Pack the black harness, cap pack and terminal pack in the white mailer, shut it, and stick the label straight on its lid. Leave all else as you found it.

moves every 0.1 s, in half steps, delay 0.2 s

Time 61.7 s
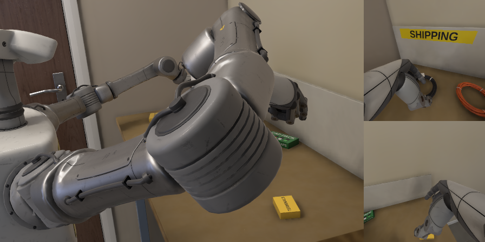C519 R544566448517579559596500472055t511502634i516599635m507547580r489544571e502535339 L518611627543584466438500422021t514475634i516423635m507453580r489457572e401590595

L500536498i500505500
L500530498t500497501i500505500
L498516498i500505500
Lt500496500i500505500
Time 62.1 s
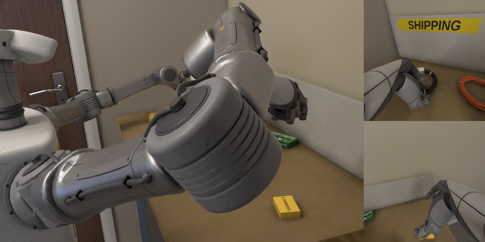C519 R544567448517579559596500472055t511502634i516599635m507547580r489544571e502535339 L519619626543584466438500422015t515472634i516428636m507453580r489457572e401594595

Lt501495500i500506500
Lt501494500i501506500
Lt501495500i501506500
Lt501495500i501507500
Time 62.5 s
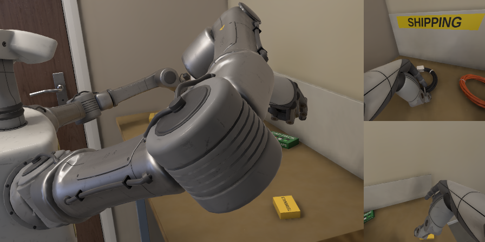C519 R544566448517579559596500472055t511502634i516599635m507547580r489544571e502535339 L519621626543584466438500422006t516467635i517435636m507453580r489457572e400595595

Lt501493499i501508499
Li500504499
Lt501493498i501509497r500500499
Lt501486496i502516495m500500497r500500497
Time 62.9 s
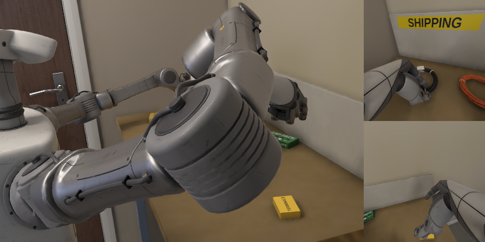C519 R544566448517579559596500472055t511502634i516599635m507547580r489544571e502535339 L519620626543584466438500422005t516466635i517436637m507453580r489457572e400595595

L498500498t502480493i504522492
Lt502479493i504523492m500500496r500500497
L498496498t502479493m500500497r500500497
L498480498t502480493m500500497r500500497
L498462498t502480493m500500497r500500497
L496440496500502500500t502479493m500500497r500499497
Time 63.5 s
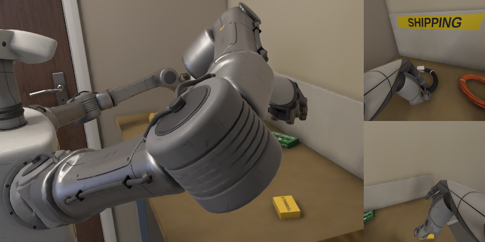C519 R544566448517579559596500472055t511502634i516599635m507547580r489544571e502535339 L518620626543584466438500422003t516465635i517438637m507453576r489457568e400595595

L494426495t502479493m500500497r500499497
L487410493500506500500t502479493m500500497r500499497
L475404486502512500500t502479493m500500497r500499497
L456416476502522500500t502479493m500500497
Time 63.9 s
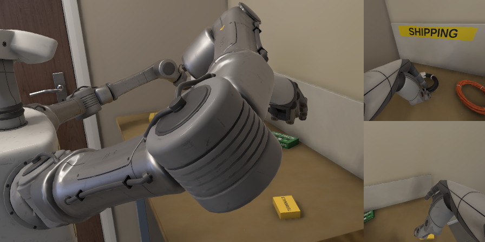C519 R544567448517579559596500472055t511502634i516599635m507547580r489544571e502535339 L518608626542584465437500422003t516465635i517438637m507453572r489456563e401588596

L439434466502528500500t502480493m500499497r500499498
L424452458502530500500t502479493r500498499e449500505
L414458454502528502500t502479493
L410462451500526502500t502480493
